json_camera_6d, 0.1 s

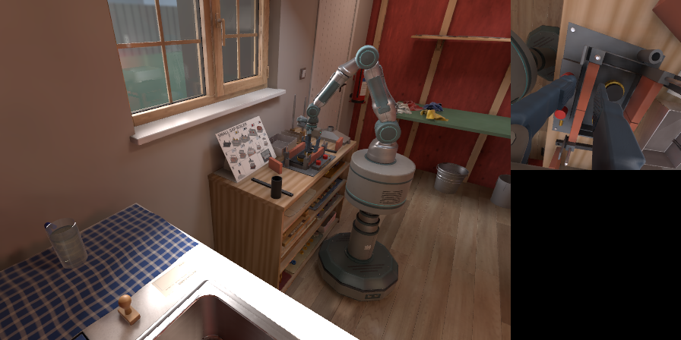R 332 -128 1703, -1 88 48, -80 -30 52, 33. Base. Camera 822, 1 -88 -48
{"arm": {"position": [0.332, -0.128, 1.703], "rotation": [-0.596, 0.379, -0.708, -0.803, -0.298, 0.517], "gripper": 0.033}, "base": [0.000, 0.000, 0.000]}

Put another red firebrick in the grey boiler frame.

{"arm": {"position": [0.314, -0.160, 1.678], "rotation": [-0.531, 0.401, -0.746, -0.847, -0.266, 0.460], "gripper": 0.037}, "base": [0.000, 0.000, 0.000]}
